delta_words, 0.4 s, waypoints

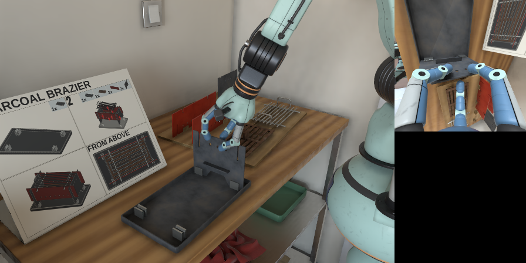R 57 390 778, -35 91 21, -38 -34 86, 35, tips 0 -25 147, 22 13 147, -23 13 147. Base. Camera 525, 0 43 90, 100 -1 0

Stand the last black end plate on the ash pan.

R up 31 away 5 ccw 1 tipright 1 close 1t500499500i500500499m501499500
